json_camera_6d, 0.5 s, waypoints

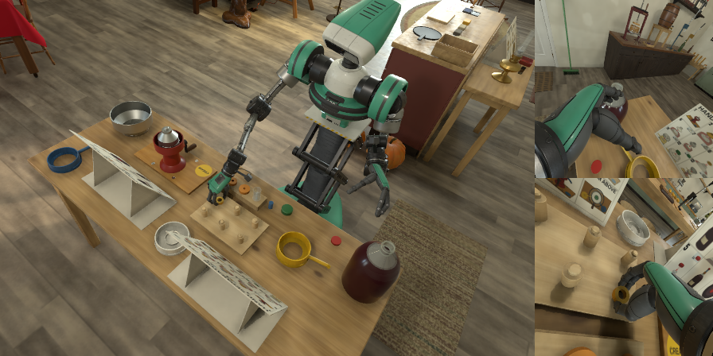R -211 97 1446, -9 66 75, -75 45 -48, 29, tips 15 24 124, 24 68 125, 6 69 125, -10 40 58, -21 40 53. L 325 80 1100, -64 77 4, -68 -59 44, 96, tips 15 12 123, 21 -106 124, 4 -106 125, -13 -107 122, -28 -104 102. Base. Camera 1182, 9 -66 -74
{"right": {"position": [-0.211, 0.097, 1.446], "rotation": [0.651, 0.604, -0.459, -0.754, 0.446, -0.482], "gripper": 0.029, "thumb": [0.015, 0.024, 0.124], "index": [0.024, 0.068, 0.125], "middle": [0.006, 0.069, 0.125], "ring": [-0.010, 0.040, 0.058], "little": [-0.021, 0.040, 0.053]}, "left": {"position": [0.325, 0.080, 1.100], "rotation": [-0.358, -0.255, -0.898, -0.679, -0.589, 0.438], "gripper": 0.096, "thumb": [0.015, 0.012, 0.123], "index": [0.021, -0.106, 0.124], "middle": [0.004, -0.106, 0.125], "ring": [-0.013, -0.107, 0.122], "little": [-0.028, -0.104, 0.102]}, "base": [0.000, 0.000, 0.000]}

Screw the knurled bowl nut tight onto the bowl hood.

{"right": {"position": [-0.231, 0.034, 1.406], "rotation": [0.651, 0.605, -0.459, -0.754, 0.445, -0.483], "gripper": 0.014, "thumb": [0.016, 0.034, 0.122], "index": [0.023, 0.064, 0.124], "middle": [0.006, 0.063, 0.123], "ring": [-0.011, 0.041, 0.056], "little": [-0.022, 0.042, 0.051]}, "left": {"position": [0.325, 0.080, 1.100], "rotation": [-0.358, -0.255, -0.898, -0.679, -0.589, 0.438], "gripper": 0.096, "thumb": [0.015, 0.012, 0.123], "index": [0.021, -0.106, 0.124], "middle": [0.004, -0.106, 0.125], "ring": [-0.013, -0.107, 0.122], "little": [-0.028, -0.104, 0.102]}, "base": [0.000, 0.000, 0.000]}
